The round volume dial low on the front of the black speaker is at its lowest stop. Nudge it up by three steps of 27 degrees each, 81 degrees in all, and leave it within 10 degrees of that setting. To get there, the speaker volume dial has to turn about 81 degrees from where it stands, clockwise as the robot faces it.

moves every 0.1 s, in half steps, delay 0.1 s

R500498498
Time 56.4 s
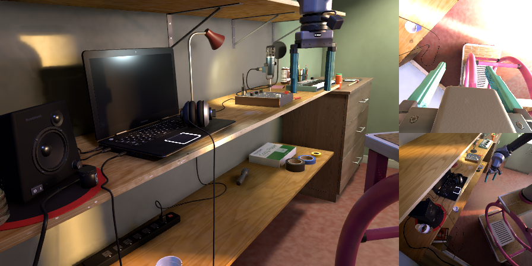C516 R572529442500600500599500513080e630397405

R493500495502498500500
R482500492504494501500
R462504484507488503500
R438506477511484504500
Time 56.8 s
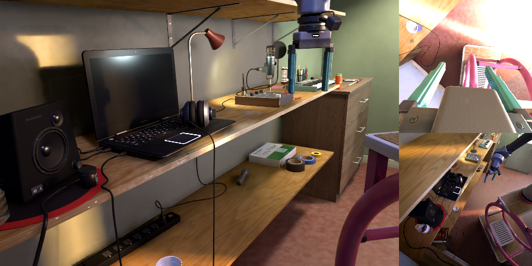C516 R569530442500600502599500515080e629397405

R414510469515476505500
R398510463518472506500
R391512460520470508500
R389512460520470508500
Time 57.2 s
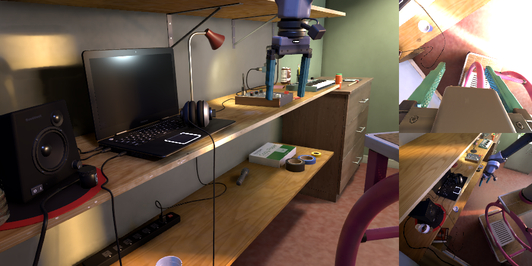C516 R551532435495599512595501532080e620400403

R387512459520468508500
R387510461520468508500
R389510458522468510500
R389510460522470510500
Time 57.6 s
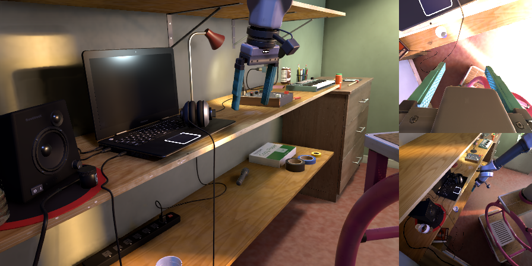C516 R527535428486596524585499553080e606406398

R389510458520470508500
R389510460520470508500
R389510458520468508500
R388510456521468510500
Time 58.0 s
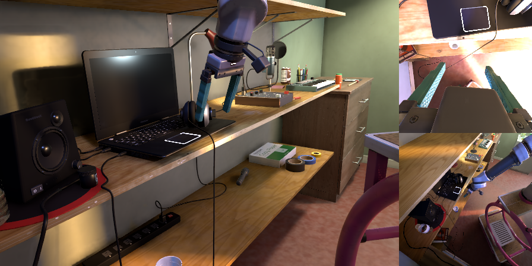C516 R504538419475591533572494569080e593414389

R389510458521468510500
R389510458520470508500
R389508458520470508500
R388508456520468508500
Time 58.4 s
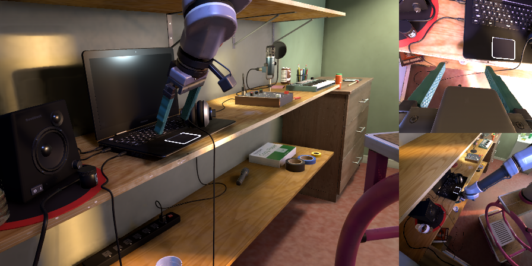C516 R481540411463584539555486582080e582425381

R389508458522468510500
R389510460522468510500
R395508459520470508500
R407506467516474507500
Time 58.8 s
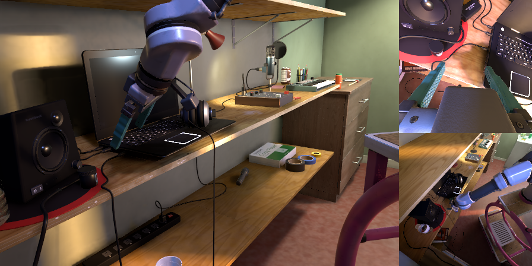C516 R457543402450576541537476590080e571438374

R429504472511480506500
R453502481509486506500
R476498491
R493496495
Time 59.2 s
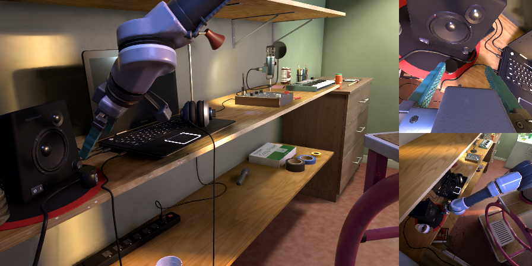C516 R444544397442571540526469592080e565450371

hold
hold
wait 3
R504494501
hold
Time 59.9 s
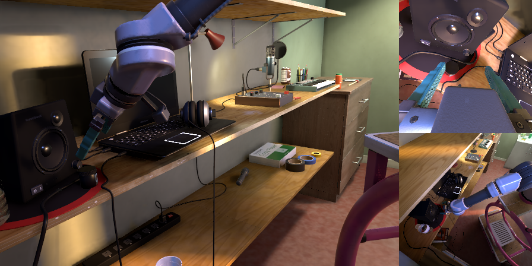C516 R443544397442571540526469592080e564450371

hold
hold
R498500500502498500460
R493504504502498500460
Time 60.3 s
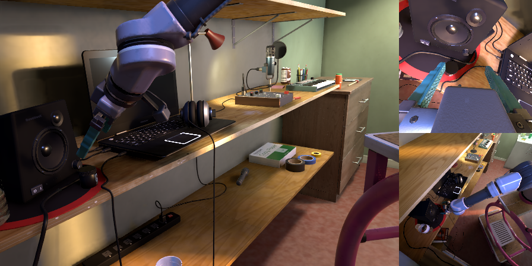C516 R443544397442571540526469592080e565450371

R486514509502500500460
R479522515504500499500
R472530520504498499469
R468532523504498499500
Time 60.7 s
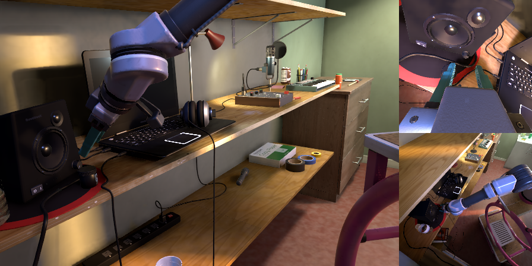C516 R439547400442570541525467591040e562455372

R468534523
R471532518
R476526520
R480522512
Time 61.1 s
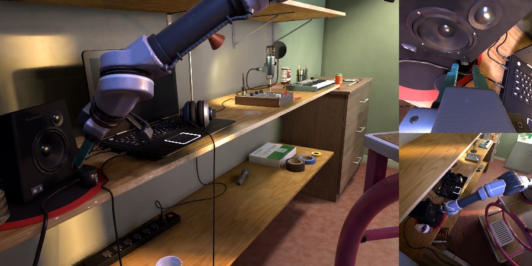C516 R433555405443570542524466591028e557466377

R484518510
R486516511
R491510508
R495506503
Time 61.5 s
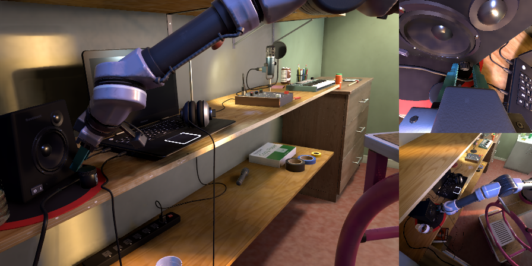C516 R429559407442570542524466591028e555474379

hold
hold
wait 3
R502498498
hold
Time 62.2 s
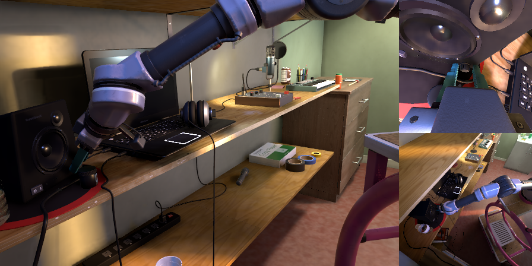C516 R428560407442570542524466591028e554476380

hold
hold
R504496499500500500484
hold
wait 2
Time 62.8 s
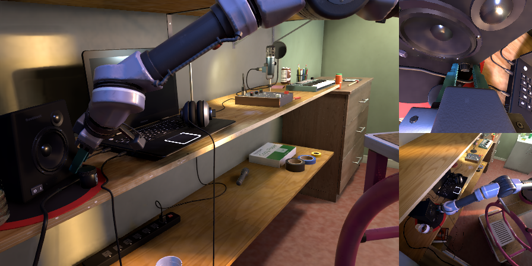C516 R428560407442570542524466591028e554476380

R502498500
hold
R502498500497500503500
R502498500491500504490
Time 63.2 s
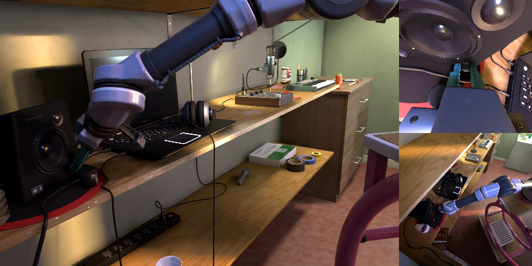C516 R428560407442570542524466591020e554476380

R502498500480500504500
R502498500471500506500
R502498500465500509500
R502498500463500510500
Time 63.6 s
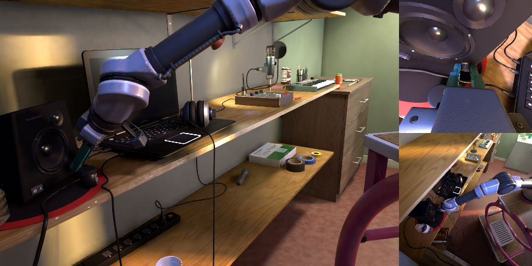C516 R428560407439573532525479595020e555473386

R502500500463502510500
R502500500463502510500
R502500500461502510500
R502500500461500508500
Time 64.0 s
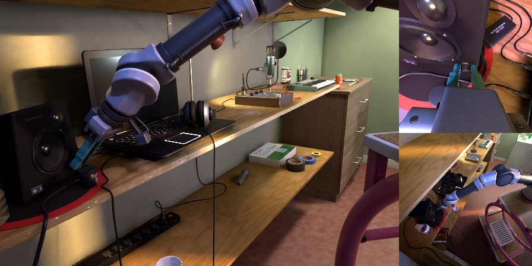C516 R428560407434574512526507596020e557469399

R502500500463500508500
R502500500463500510500
R502500498463502510500
R502500500463502510500
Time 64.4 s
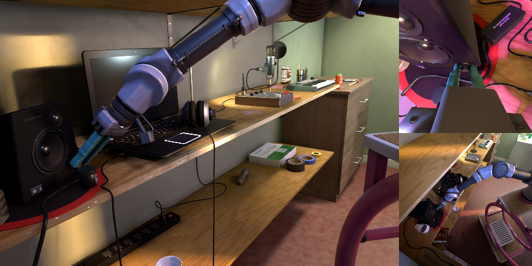C516 R428560407429570492524535591019e561472418

R502500498461502508500
R502500500461500508500
R502500500461500510500
R502500500463502510500
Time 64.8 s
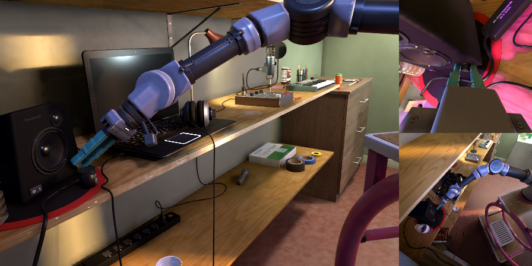C516 R428560407424560474520560577019e566484436

R500500498463502510500
R500500498465500508500
R500500500471500506500
R500500500480502504500
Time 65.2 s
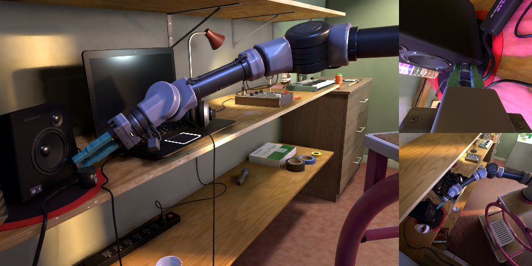C516 R428560407420545460515580558019e571504447

R500500500488502503500
hold
hold
hold
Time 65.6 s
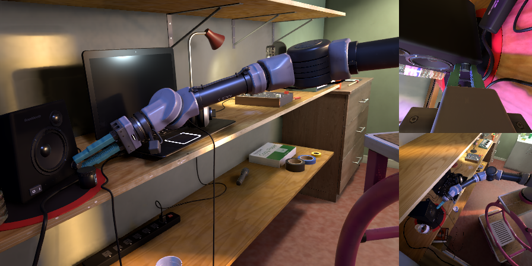C516 R428559407419538455513586550019e573512449

R500500500500502500510
R500500500500502500507
hold
R500500500502500500500
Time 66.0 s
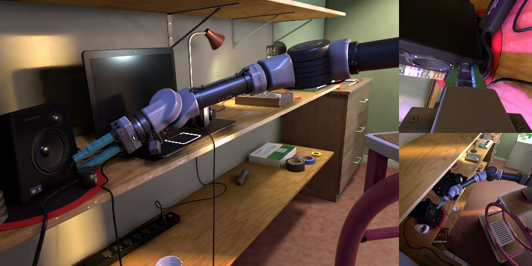C516 R428560407419538456513586549029e573512449

R506496499
R513492503
R523484511500500500504
R536474515
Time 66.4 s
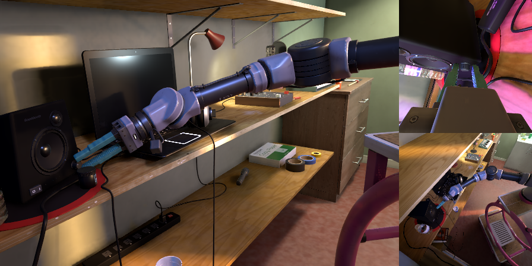C516 R430559407419538456513586550026e574511450

R550460522500500500540
R560442522500500500540
R560436522500500500540
R552434515500498500536
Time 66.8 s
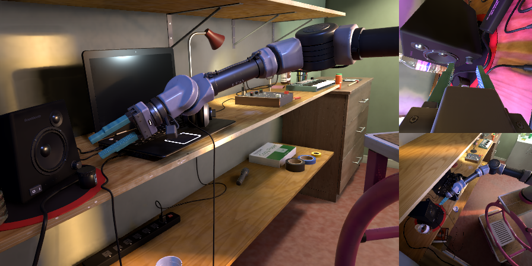C516 R440550412418538456514586550059e581502460

R539444510
R525458503
R514478499
R506490499
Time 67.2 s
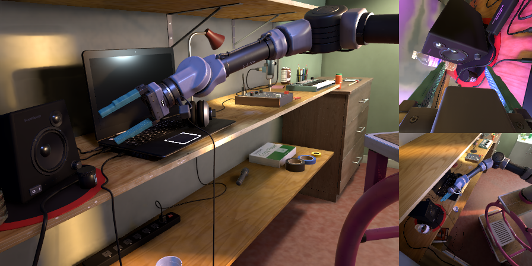C516 R447541414419538456513586550080e588490466

hold
R502496498
hold
hold
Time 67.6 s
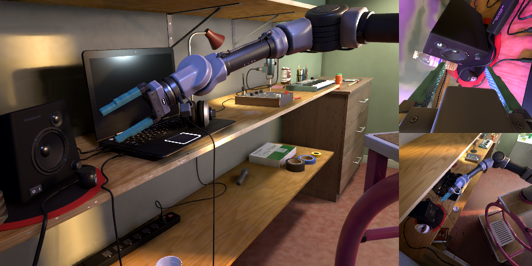C516 R447540414419538456513586550080e589489466

hold
hold
hold
hold
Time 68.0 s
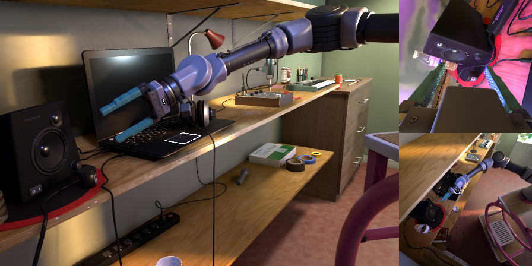C516 R447540414419538456513586550080e589489466

hold
hold
hold
hold
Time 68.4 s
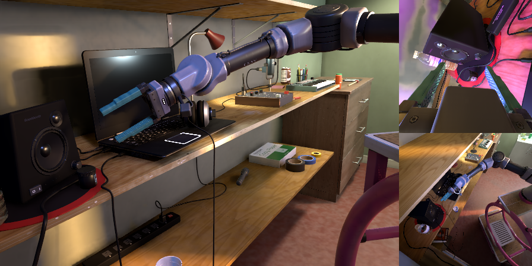C516 R447540414419538456513586550080e589489466

done
